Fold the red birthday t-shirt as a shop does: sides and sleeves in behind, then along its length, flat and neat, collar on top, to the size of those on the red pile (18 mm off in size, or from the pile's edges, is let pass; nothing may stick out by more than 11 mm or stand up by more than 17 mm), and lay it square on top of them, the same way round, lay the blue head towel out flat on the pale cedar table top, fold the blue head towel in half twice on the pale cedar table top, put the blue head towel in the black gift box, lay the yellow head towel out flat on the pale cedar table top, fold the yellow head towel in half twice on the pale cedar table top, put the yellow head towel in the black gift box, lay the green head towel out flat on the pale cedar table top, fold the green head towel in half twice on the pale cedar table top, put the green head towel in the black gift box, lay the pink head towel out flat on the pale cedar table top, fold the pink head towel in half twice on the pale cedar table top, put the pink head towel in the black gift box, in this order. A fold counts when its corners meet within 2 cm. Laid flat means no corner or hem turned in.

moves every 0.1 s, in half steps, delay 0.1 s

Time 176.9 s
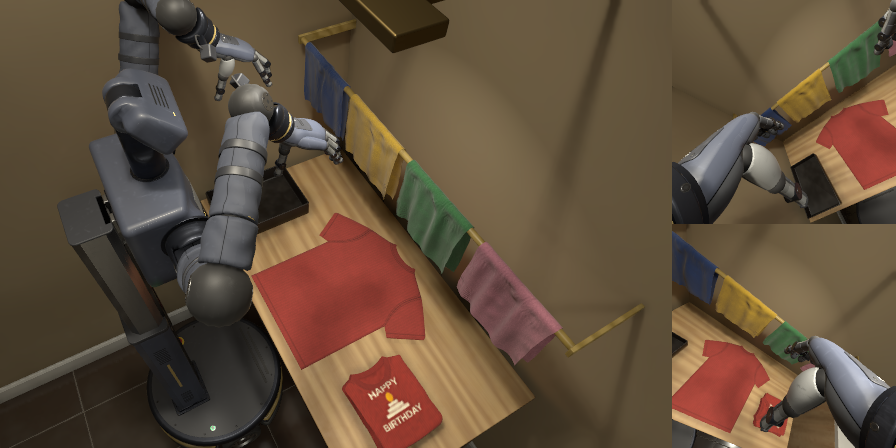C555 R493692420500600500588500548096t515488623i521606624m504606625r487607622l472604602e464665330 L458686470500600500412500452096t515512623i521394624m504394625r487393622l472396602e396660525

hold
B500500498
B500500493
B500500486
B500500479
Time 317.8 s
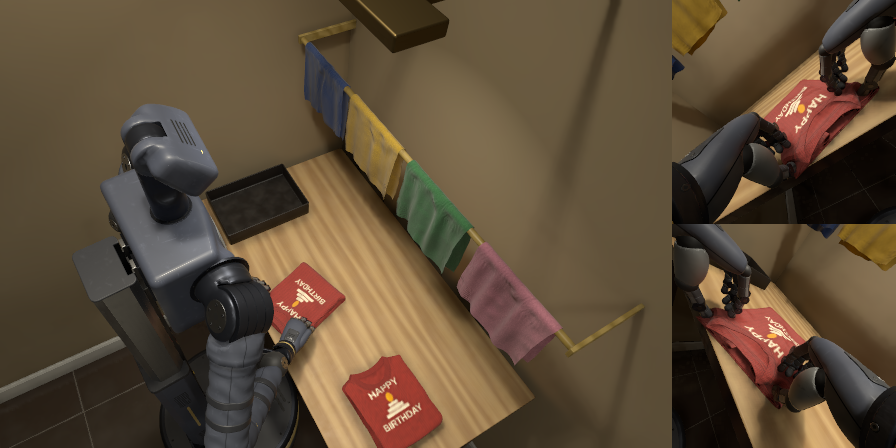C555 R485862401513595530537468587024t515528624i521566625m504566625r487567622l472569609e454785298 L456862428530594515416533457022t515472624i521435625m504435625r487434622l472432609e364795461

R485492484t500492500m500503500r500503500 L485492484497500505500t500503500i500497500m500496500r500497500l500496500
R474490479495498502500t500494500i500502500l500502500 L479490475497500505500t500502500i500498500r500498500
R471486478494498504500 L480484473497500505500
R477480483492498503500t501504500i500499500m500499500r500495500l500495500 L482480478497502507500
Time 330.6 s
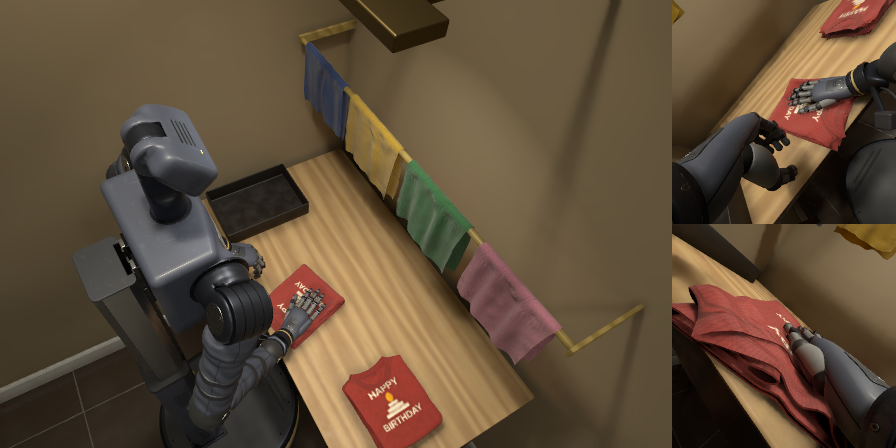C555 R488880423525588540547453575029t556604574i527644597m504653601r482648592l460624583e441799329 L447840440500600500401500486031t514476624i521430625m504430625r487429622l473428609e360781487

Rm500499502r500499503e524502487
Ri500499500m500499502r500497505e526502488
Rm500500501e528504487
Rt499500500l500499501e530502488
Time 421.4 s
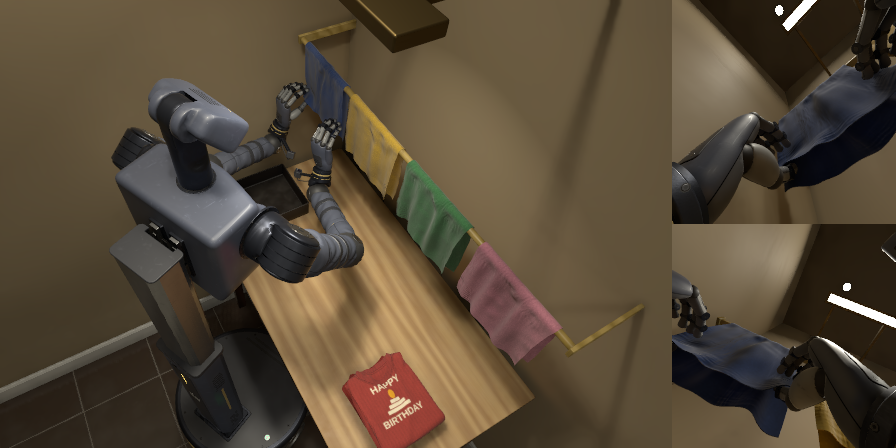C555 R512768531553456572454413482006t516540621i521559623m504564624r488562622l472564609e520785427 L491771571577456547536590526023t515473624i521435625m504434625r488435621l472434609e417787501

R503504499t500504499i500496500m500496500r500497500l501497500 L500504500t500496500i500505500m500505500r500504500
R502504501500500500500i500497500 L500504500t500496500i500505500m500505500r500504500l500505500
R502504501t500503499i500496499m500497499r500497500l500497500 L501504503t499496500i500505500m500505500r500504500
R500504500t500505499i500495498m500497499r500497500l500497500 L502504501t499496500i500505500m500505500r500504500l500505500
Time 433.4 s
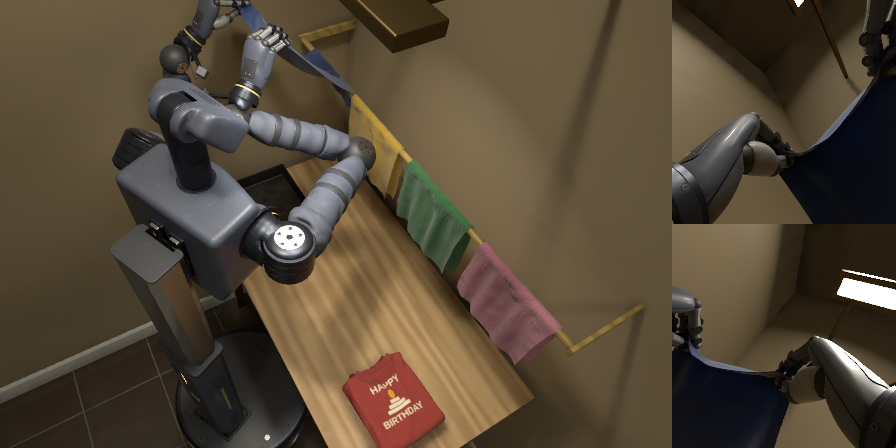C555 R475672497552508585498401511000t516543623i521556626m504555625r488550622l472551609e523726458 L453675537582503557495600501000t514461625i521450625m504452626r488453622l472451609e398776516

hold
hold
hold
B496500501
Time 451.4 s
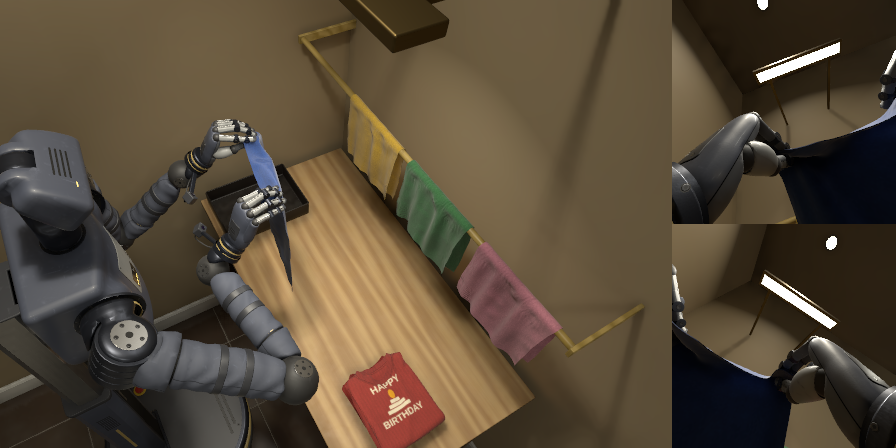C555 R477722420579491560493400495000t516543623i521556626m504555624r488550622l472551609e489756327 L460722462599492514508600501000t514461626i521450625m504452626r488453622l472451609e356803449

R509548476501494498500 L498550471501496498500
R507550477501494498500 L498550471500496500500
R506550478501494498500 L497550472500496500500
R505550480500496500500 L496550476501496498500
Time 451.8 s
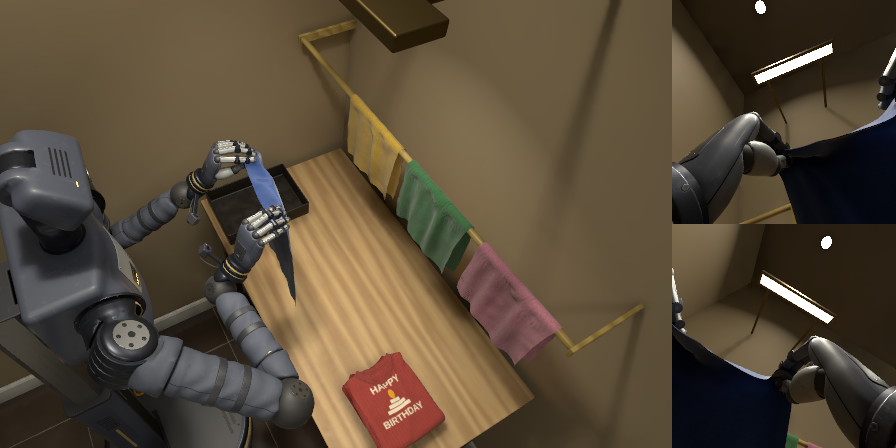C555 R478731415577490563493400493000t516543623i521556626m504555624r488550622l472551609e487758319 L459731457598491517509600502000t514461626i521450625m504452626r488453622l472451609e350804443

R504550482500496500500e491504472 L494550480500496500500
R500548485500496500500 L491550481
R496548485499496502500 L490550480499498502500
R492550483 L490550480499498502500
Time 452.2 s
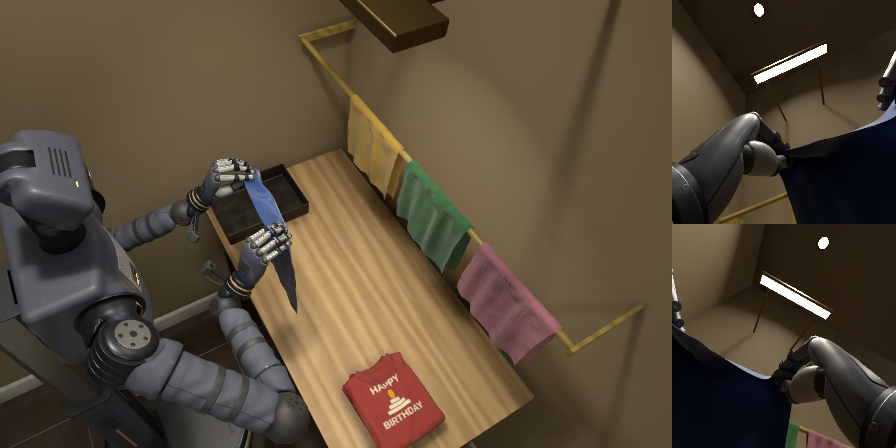C555 R478743411574490566493400493000t516543623i521556626m504555624r488550622l472551609e484760311 L457743452598491520509600502000t514461626i521450625m504452626r488453622l472451609e340803438

R491550482497498501500 L487548481499498502500
R488548483497498501500 L486548482499498502500
R489542486499498502500e493510492 L487544485501498503500
R490536489499498502500 L488538488501498503500
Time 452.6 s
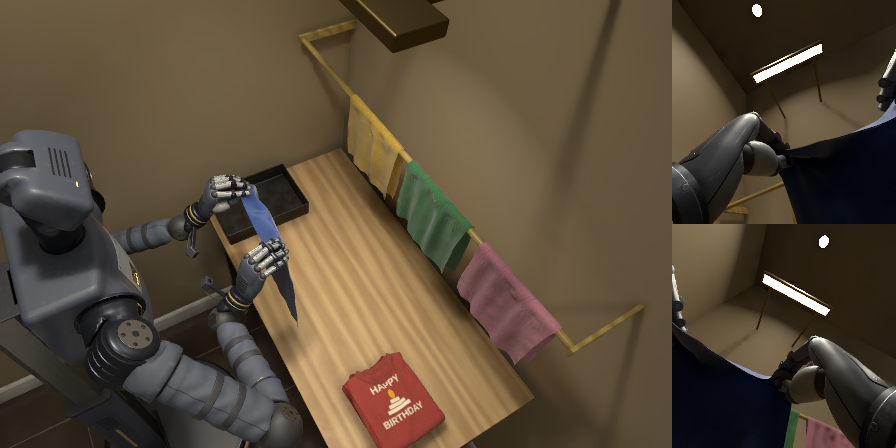C555 R476753407573492567494400494000t516543623i521556626m504555624r488550622l472551609e482763308 L454754448597492522507600502000t514461626i521450625m504452626r488453622l472451609e333801436

R493528492 L491526491
R494520495497500501500 L494518495e488496501
R497510496 L497510496499500502500e494498504
Le497498501
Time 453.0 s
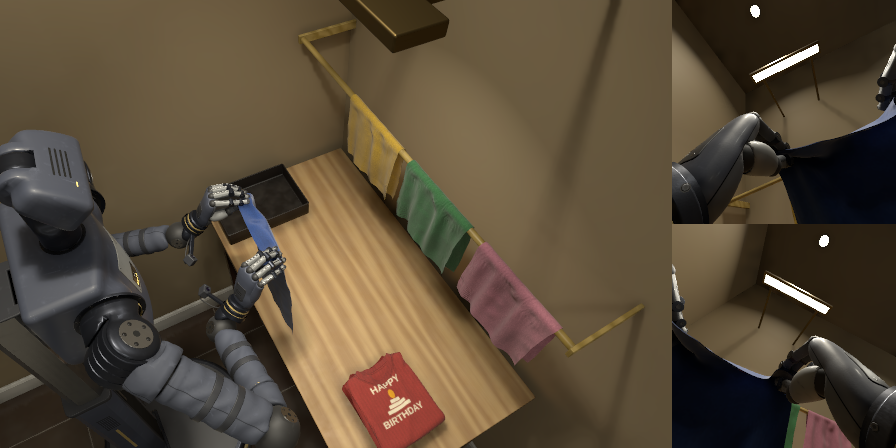C555 R474758406573493568495400495000t516543623i521556626m504555624r488550622l472551609e480765307 L453758446597493522506600502000t514461626i521450625m504452626r488453622l472451609e330800435

R500500500
hold
hold
hold
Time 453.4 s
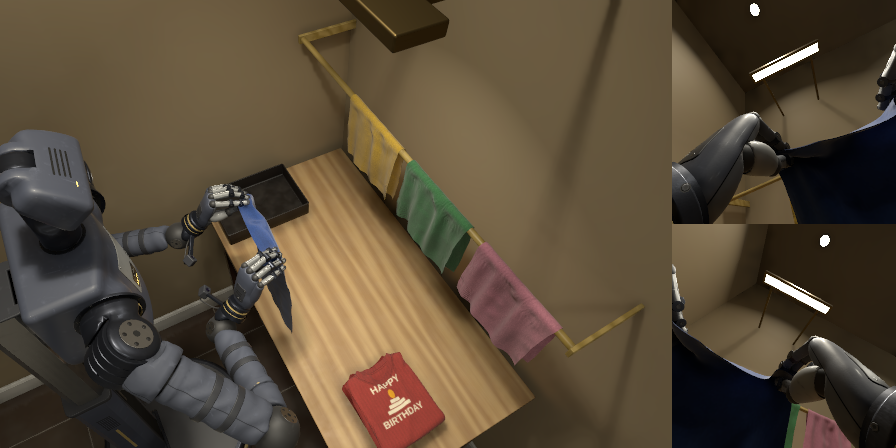C555 R475758406573493568495400496000t516543623i521556626m504555624r488550622l472551609e480765307 L453758446597494522506600502000t514461626i521450625m504452626r488453622l472451609e330800435

hold
hold
R497498501
hold
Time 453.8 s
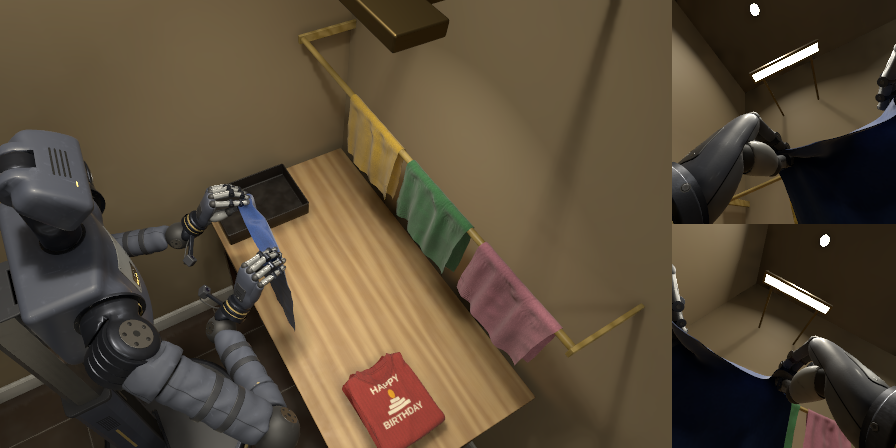C555 R474758406573493568495400496000t516543623i521556626m504555624r488550622l472551609e480765308 L453758446597494522506600502000t514461626i521450625m504452626r488453622l472451609e330800435

R500500500
hold
hold
hold
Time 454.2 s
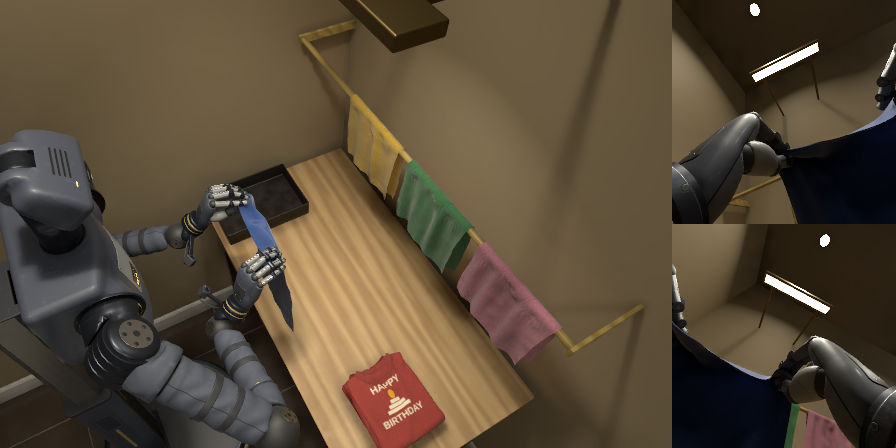C555 R474758406573493568495400496000t516543623i521556626m504555624r488550622l472551609e480765308 L453758446597494522506600502000t514461626i521450625m504452626r488453622l472451609e330800435

hold
hold
hold
hold
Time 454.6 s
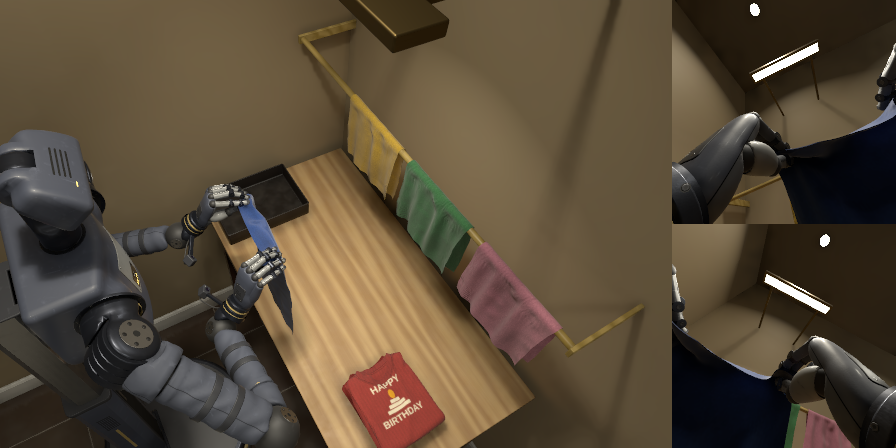C555 R474758406573493568495400496000t516543623i521556626m504555624r488550622l472551609e480765308 L453758446597494522506600502000t514461626i521450625m504452626r488453622l472451609e330800435

hold
hold
hold
hold
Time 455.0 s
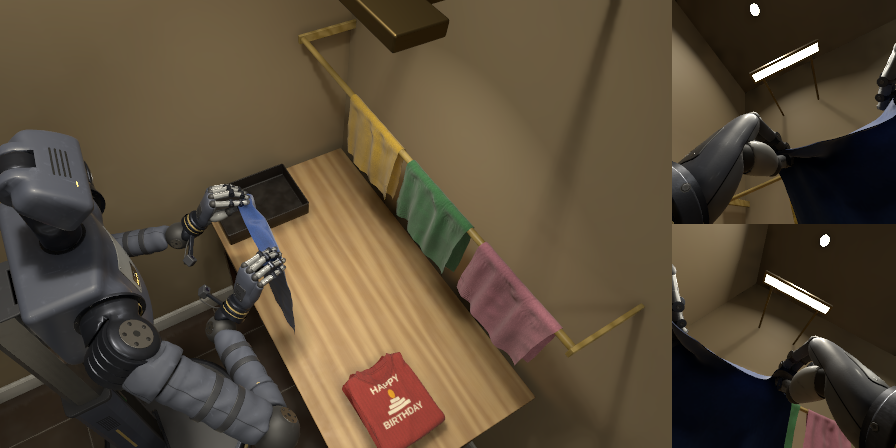C555 R474758406573493568495400496000t516543623i521556626m504555624r488550622l472551609e480765308 L453758446597494522506600502000t514461626i521450625m504452626r488453622l472451609e330800435

Re494506495
Re474526479
Re456542466
R498498499e448546465
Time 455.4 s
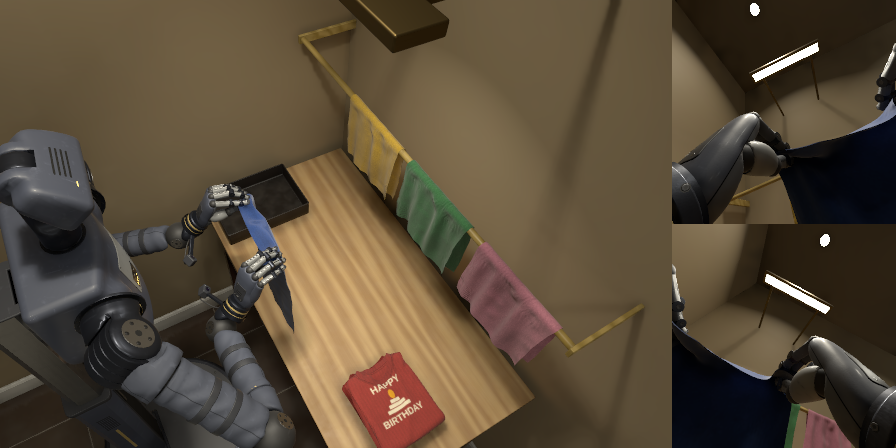C555 R475758406573493568495400496000t516543623i521556626m504555624r488550622l472551609e478767306 L453758446597494522506600502000t514461626i521450625m504452626r488453622l472451609e330800435

Re445544468 L498498499
Re441544470
Re439544474
Re435544479
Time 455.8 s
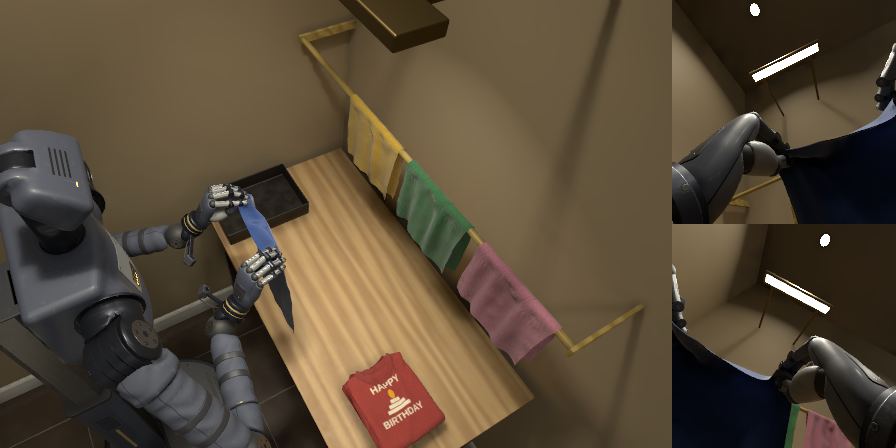C555 R474758406573493568495400496000t516543623i521556626m504555624r488550622l472551609e463779297 L453758446597494522506600502000t514461626i521450625m504452626r488453622l472451609e330800435

Re431542483
Re429540487
Re425540491
Re422538497
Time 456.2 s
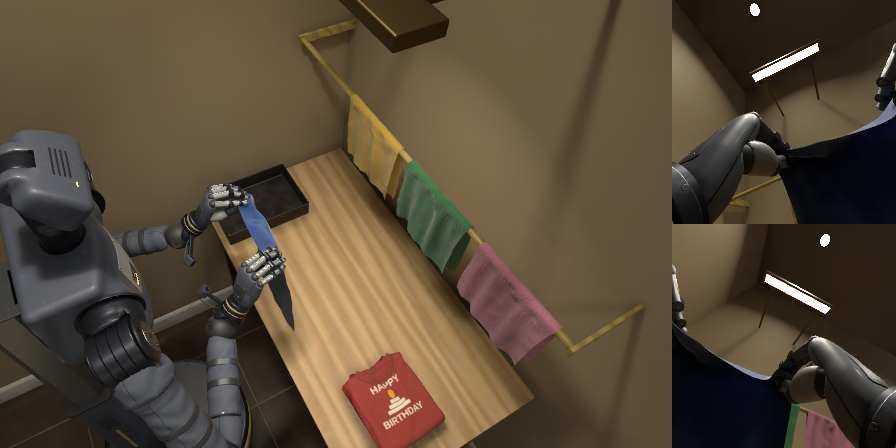C555 R474758406573493568495400496000t516543623i521556626m504555624r488550622l472551609e452786295 L453758446597494522506600502000t514461626i521450625m504452626r488453622l472451609e330800435

Re420536502
R500500500502500501500e417534508
Re417530512
Re417526517
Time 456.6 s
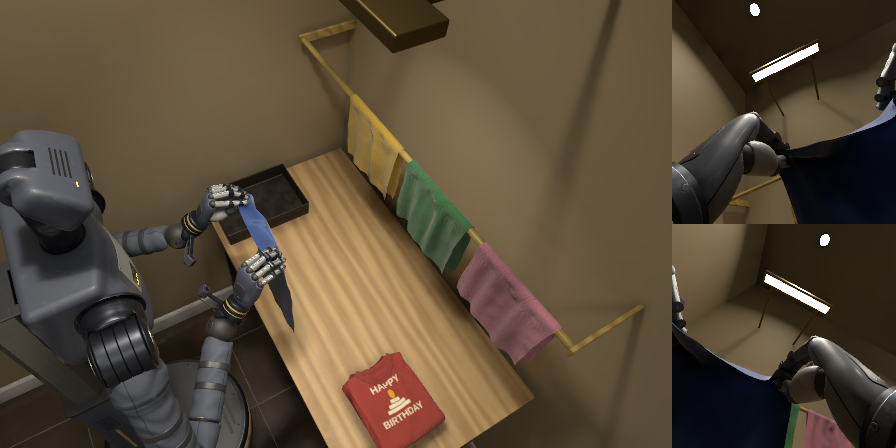C555 R474758406573493568495400495000t516543623i521556626m504555624r488550622l472551609e430795296 L453758446597494522506600502000t514461626i521450625m504452626r488453622l472451609e330800435

R498500499e419524522
Re439516518
R500500500
hold
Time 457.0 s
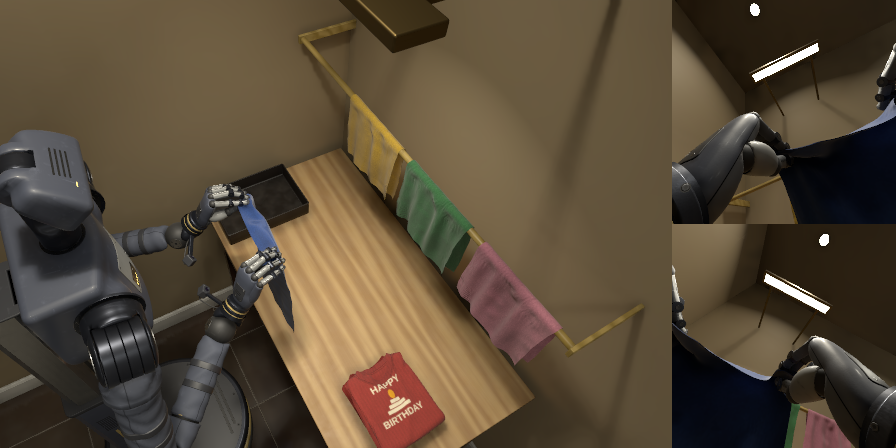C555 R474758406573493568495400495000t516543623i521556626m504555624r488550622l472551609e419798299 L453758446597494522506600502000t514461626i521450625m504452626r488453622l472451609e330800435

hold
hold
hold
hold
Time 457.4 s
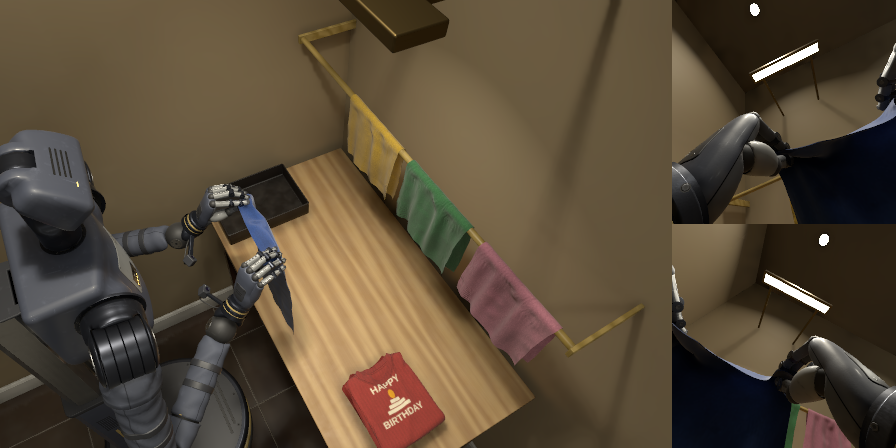C555 R474758406573493568495400495000t516543623i521556626m504555624r488550622l472551609e418798299 L453758446597494522506600502000t514461626i521450625m504452626r488453622l472451609e330800435

hold
hold
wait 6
Re493502501
Re471506511
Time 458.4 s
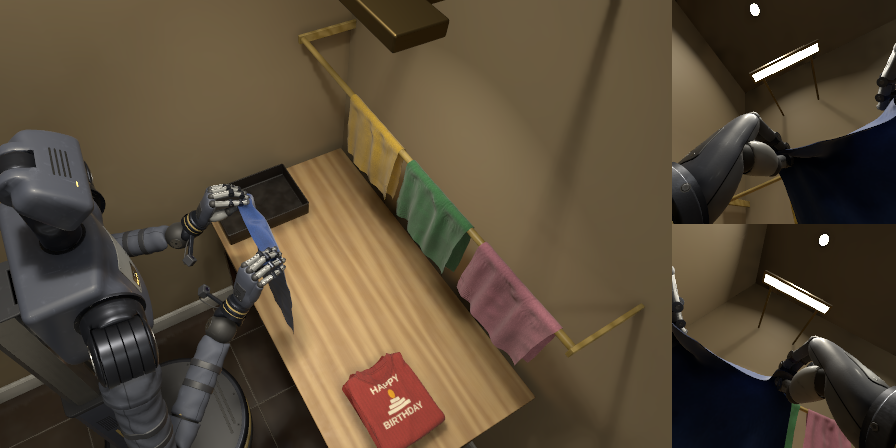C555 R474758406573493568495400495000t516543623i521556626m504555624r488550622l472551609e418799299 L453758446597494522506600502000t514461626i521450625m504452626r488453622l472451609e330800435

Re445510523
Re433510530
Re436508534
Re440506534
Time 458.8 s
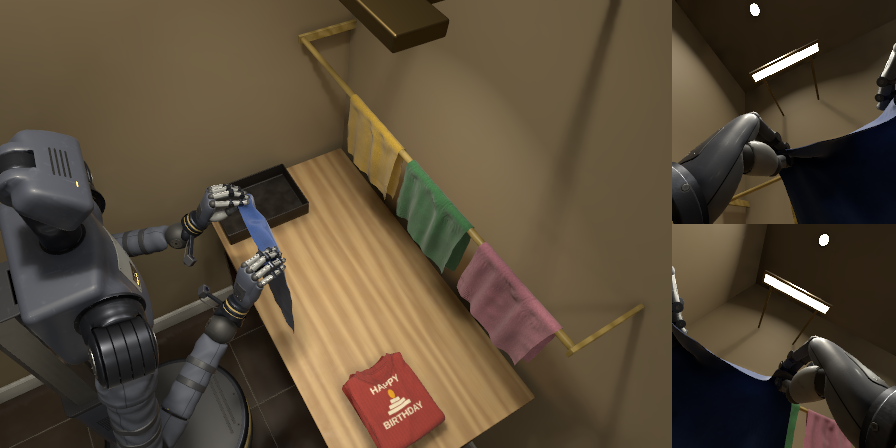C555 R474758406573493568495400495000t516543623i521556626m504555624r488550622l472551609e409800303 L453758446597494522506600502000t514461626i521450625m504452626r488453622l472451609e330800435

Re446504535
Re451500534
Re453498535
Re454498536
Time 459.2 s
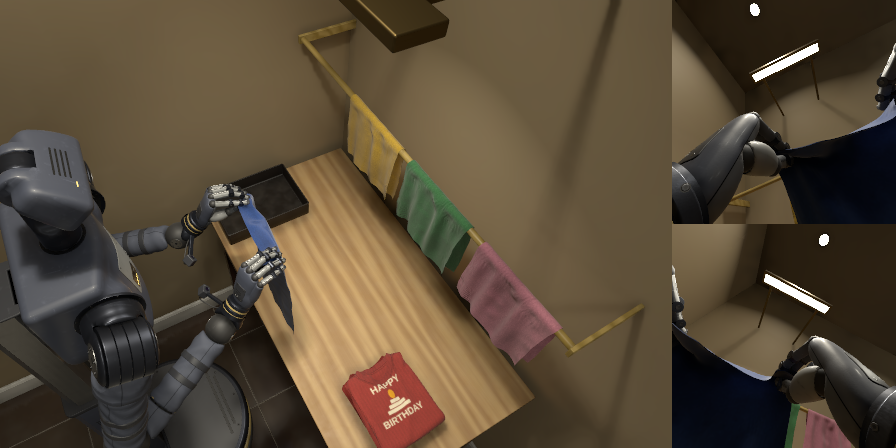C555 R474758406573493568495400495000t516543623i521556626m504555624r488550622l472551609e397801310 L453758446597494522506600502000t514461626i521450625m504452626r488453622l472451609e330800435

Re458498538
Re460496539
Re462492540
R502504501499498502500e474494528 L502504501
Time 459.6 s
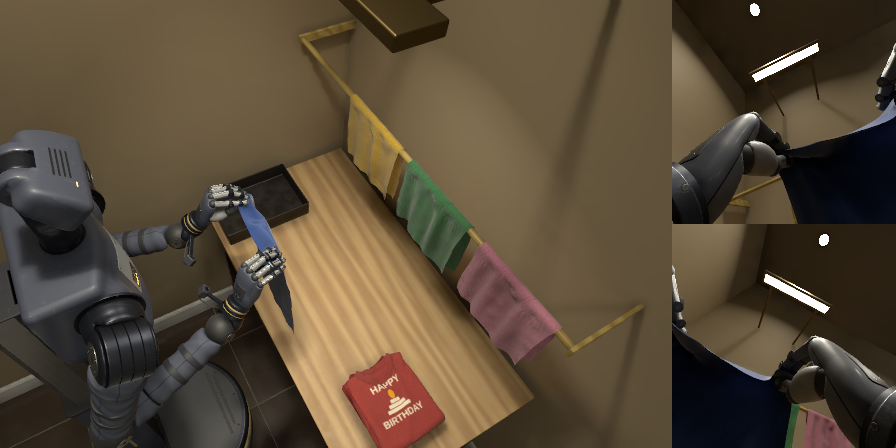C555 R474758406573493568495400495000t516543623i521556626m504554624r488550622l472551609e388800318 L453758446597494522506600502000t514461626i521450625m504452626r488453622l472451609e330800435

R504512502496498503500 L504512502498500504500
R507520503493500506500 L509520504498500508500
R513528506491500509500 L513528506497498512500
R520532509490500511500 L517532510495498515500
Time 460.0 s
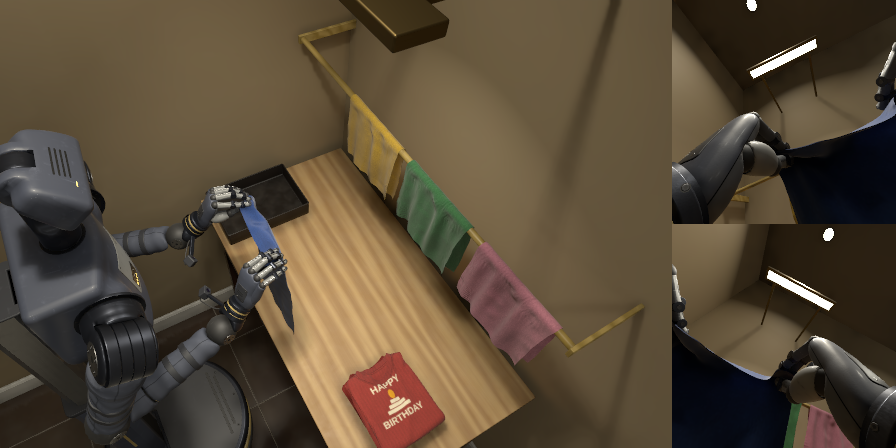C555 R476762407573499568499400499000t516543623i521556626m504555624r488550622l472551609e385799321 L455762447597499523501600500000t514461626i521450625m504452626r488453622l472451609e330800434

R525534512487500514500 L525534514496500518500
R532532517484500515500 L532532517497500521500
R537528520484500515500 L537530520495500520500
R541528521486500516500 L541528521495500520500
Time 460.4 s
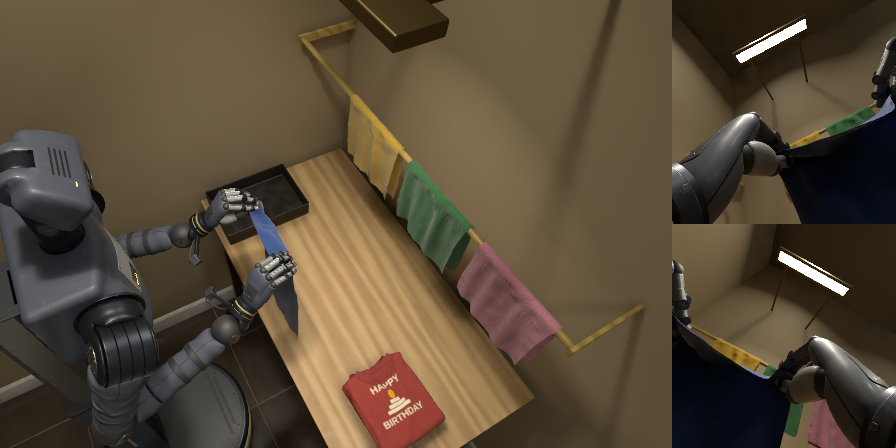C555 R481769410572512568508401508000t516543623i521556626m504555624r488550622l472551609e388801321 L460769450597511523489599497000t514461626i521450625m504452626r488453622l472451609e332801433

R541528521486500516500 L543526522495500520500
R539528520486500516500 L539526520495500520500
R537530520487500514500 L537530520495500520500
R535532519487500514500 L535532519496500518500
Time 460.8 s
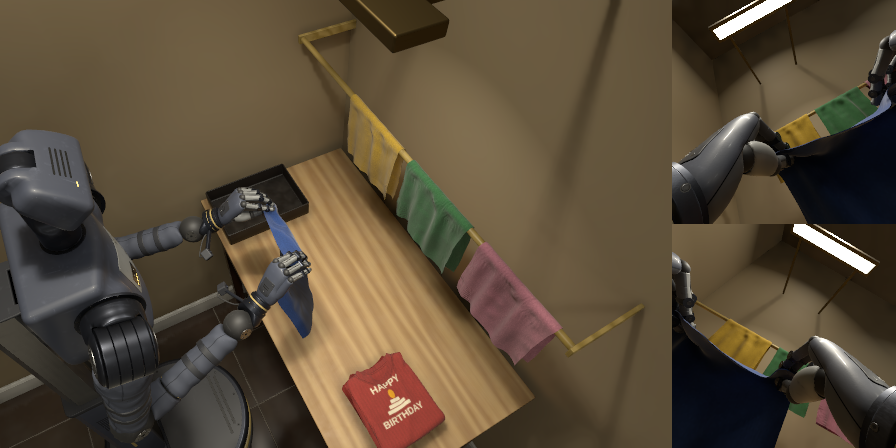C555 R491776415570528566520404519000t516543623i521556626m504555624r488550622l472551609e398804324 L470776455594528522473596493000t514461625i521450625m504452626r488453622l472451609e341804432

R535532519487500514500 L535534519496500518500
R535534519488500512500 L535534519496500518500
R534534518488500512500 L535534519496500518500
R534534518487500514500 L534534518496498518500
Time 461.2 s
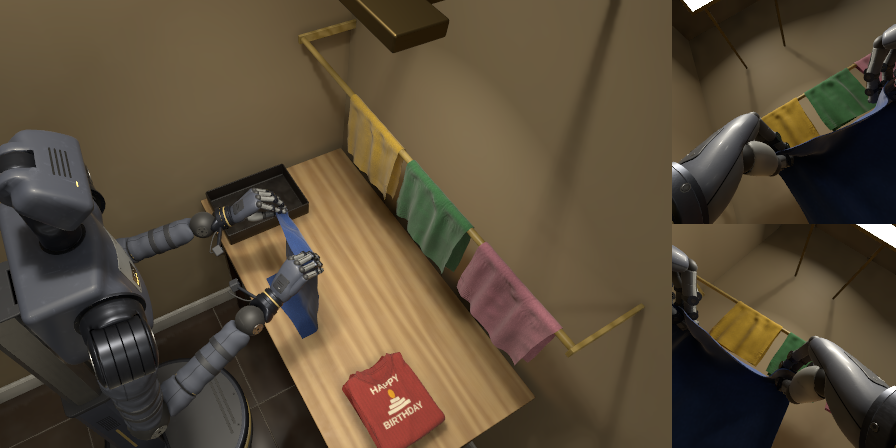C555 R498784419566540563529409528000t516543623i521556626m504555624r488550622l472551609e407805326 L477784459589540520461592491000t514460625i521450625m504452626r488453622l472451609e349805432

R534534518487500514500 L534534518496498518500
R534534518487502514500 L534534516496500518500
R535534519490502513500 L534536516496500518500
R535534521490500513500 L535536519496500518500
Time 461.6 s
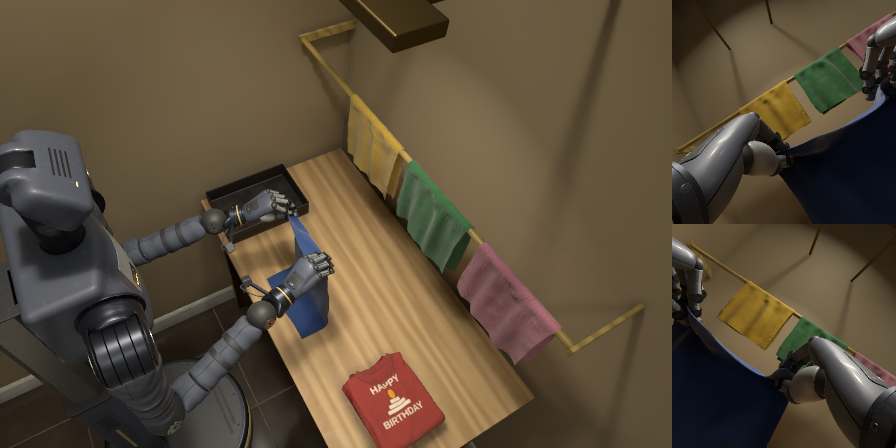C555 R505791422563551559537414535000t516543623i521556626m504555624r488550622l472551609e413805328 L483791462584551520451586488000t514460625i521450625m504452626r488453622l472451609e355805431

R535536519487500514500 L535534519496500518500
R534536518487500514500 L535534519497500516500
R534534518490500513500 L534534518497500516500
R534534518490500511500 L534534518496500514500
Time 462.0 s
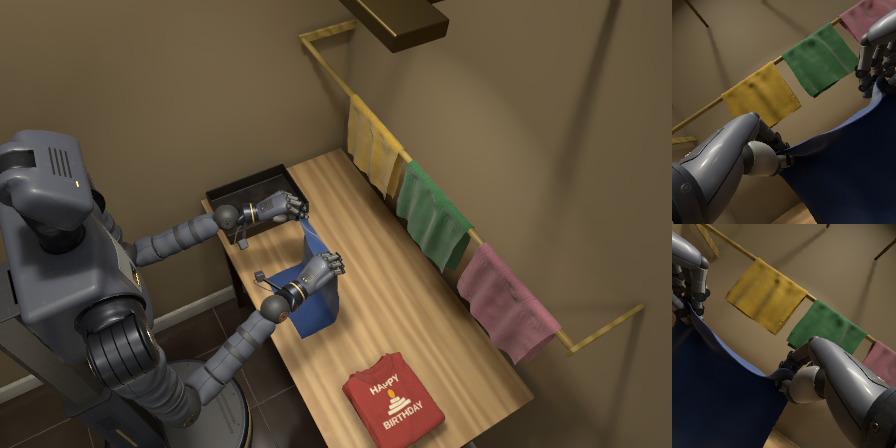C555 R512799426557562554545421542000t516543623i521556626m504555624r488550622l472551609e422805331 L491799467577561518440579486000t514460625i521450625m504452626r488453622l472451609e364805432

R535536519492500512500 L534534518494500513500
R535536519492500512500 L535536519494500513500
R534536518493498510500 L535536519496500514500e536492523
R534536516493498510500 L534536518496500514500
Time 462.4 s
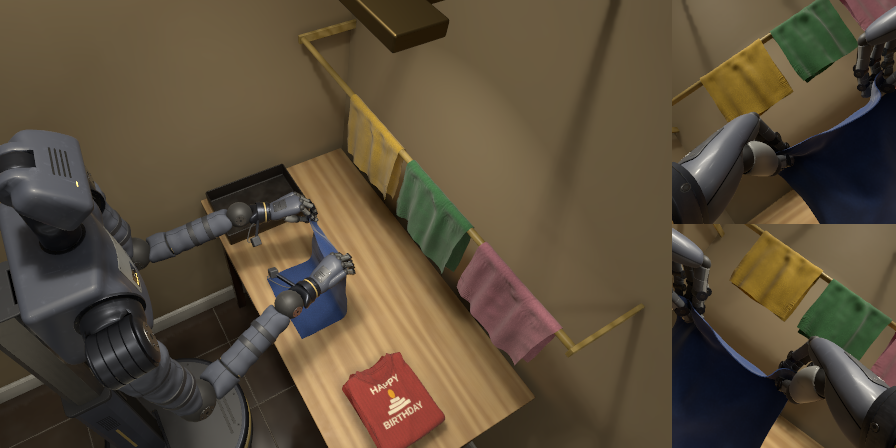C555 R519807430552569550551428547000t516543623i521556626m504555624r488550622l472551609e430804334 L498807471571569515433572483000t514460625i521450625m504452626r488453622l472451609e372804435

R534536516492500512500 L534536518496500514500
R534534518492500512500 L534536516494500513500
R535534521492500512500 L534536518495500511500
R535536519492500512500 L534536518497500512500
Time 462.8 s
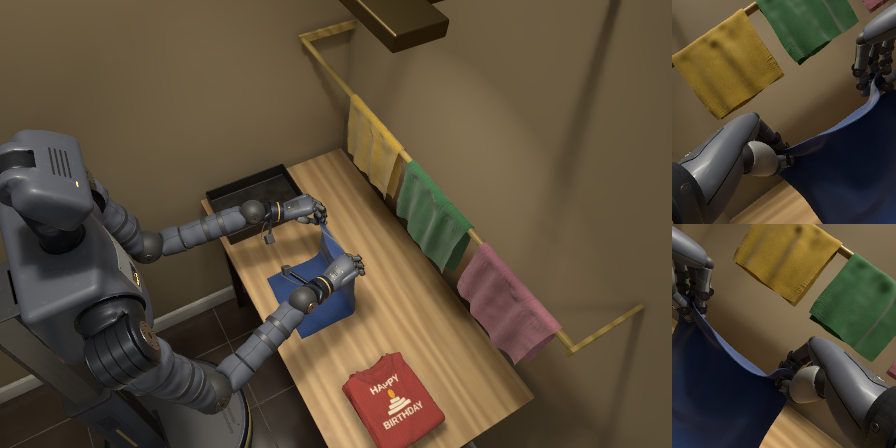C555 R528816435544577546558436551000t516543623i521556626m504555624r488550622l472551609e441800339 L506817475563577512426564480000t514460625i521450625m504452626r488453622l472451609e382801441

R534536518491500509500 L535536519496500514500
R531532514491500509500 L533532515495500511500
R526528514494500508500 L527528513496500509500
R522522510497500507500 L519522511498500508500
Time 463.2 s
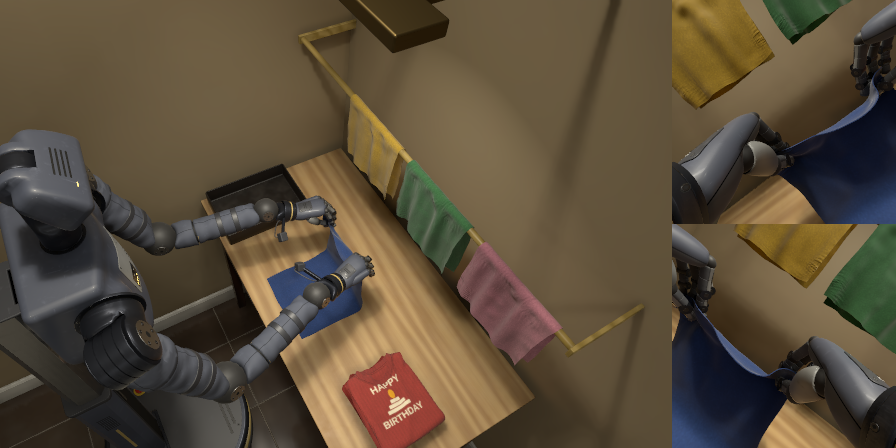C555 R534824438539582541562444555000t516543623i521556626m504555624r488550622l472551609e449796344 L513824478556582509421557479000t514460625i521450625m504452626r488453622l472451609e391797445

R514514509497500505500 L514514509497500505500
R507506503 L507506503498500504500
L502502501
hold
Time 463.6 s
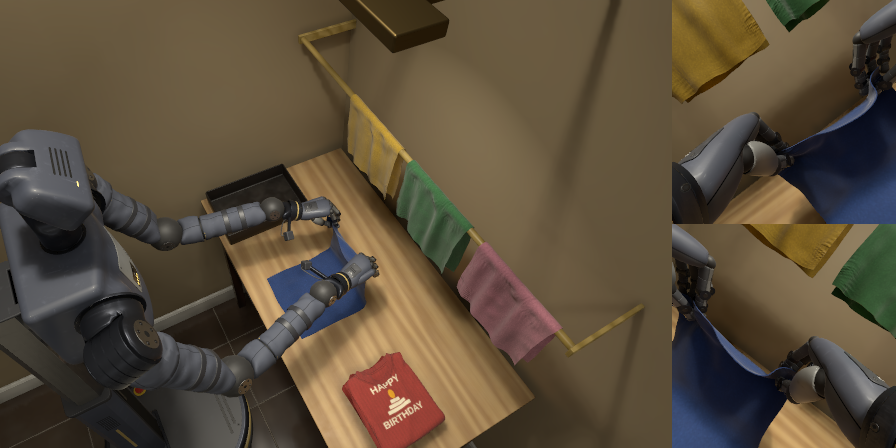C555 R536826439536584540563446555000t516543623i521556626m504555624r488550622l472551609e452795345 L515826479554584509419554478000t514460625i521450625m504452626r488453622l472451609e393796447

hold
R500500500
hold
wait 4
R498500499 L498500499 B501500500
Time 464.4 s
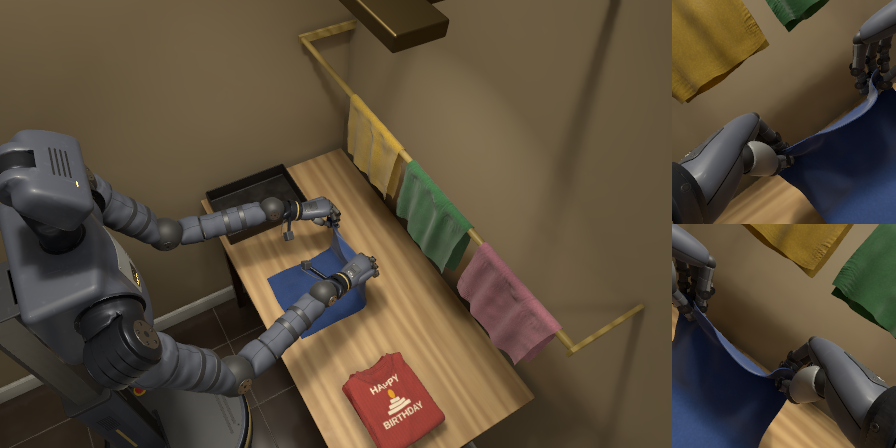C555 R536826439537584541563446555000t516543623i521556626m504555624r488550622l472551609e452795346 L515826479554584509419554478000t514460625i521450625m504452626r488453622l472451609e394796447

R495500497 L496500498 B502500500
R493500497 L495500497 B503500500
R494500495 L491500496 B504500500
R492500494 L489500495 B505500500
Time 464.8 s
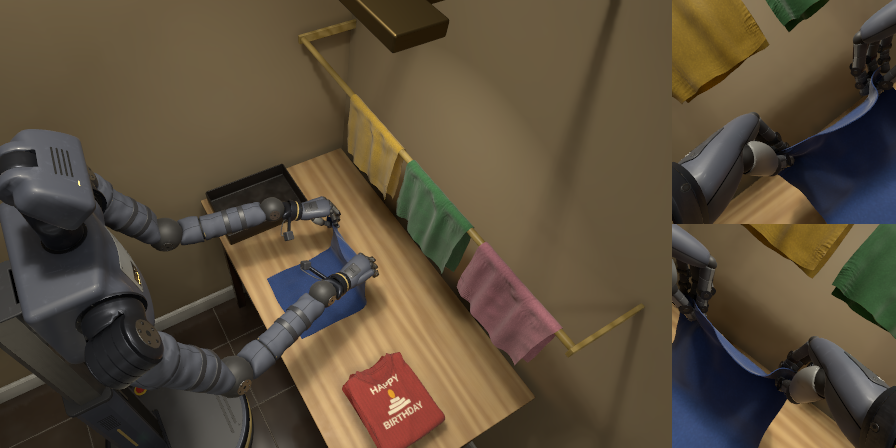C555 R536826439537584541563446555000t516543623i521556626m504555624r488550622l472551609e452795345 L515826479554584509419554478000t514460625i521450625m504452626r488453622l472451609e393796446

R490500493 L490500493 B506500500
R487500494 L488500492 B507500500
R485500493 L486500491 B509500500
R482502492 L483502490 B510500500
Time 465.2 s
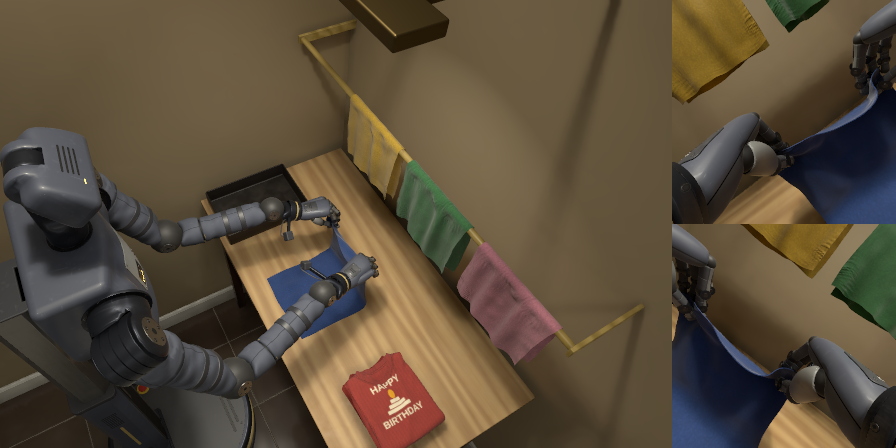C555 R536826439537584540563446555000t516543623i521556626m504555624r488550622l472551609e452797345 L514826479554584509419554478000t514460625i521450625m504452626r488453622l472451609e393798446

R483500490 L483500490 B510500500
R481502489 L481500489 B510500500
R479498488 L479498488 B511500500
R477500487 L477500487 B513500500
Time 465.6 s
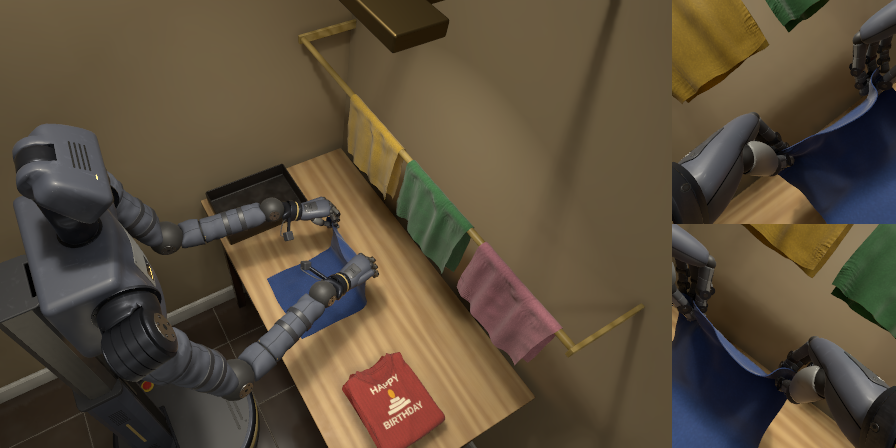C555 R536826439537584540563446555000t516543623i521556626m504555624r488550622l472551609e452799344 L514826479554584509419554478000t514460625i521450625m504452626r488453622l472451609e393800446

R477500487 L476502489 B514500500
R475502486 L476502489 B514500500
R475500486 L475500486 B514500500
R472500485 L472498485 B515500500
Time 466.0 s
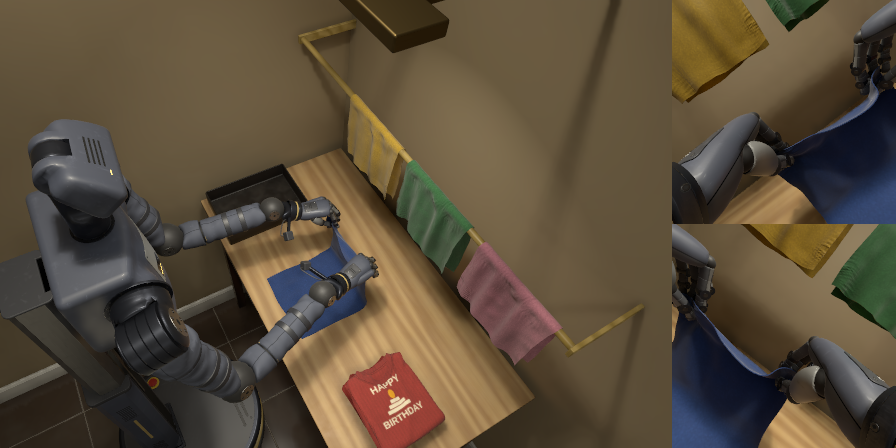C555 R536826439537584540563446555000t516543623i521556626m504555624r488550622l472551609e452801344 L514826479554584509419554478000t514460625i521450625m504452626r488453622l472451609e393801446

R472498485 L470498484 B516500500
R472500485 L472500485 B516500500
R472502485 L472502485 B516500500
R470500484 L470500484 B517500500
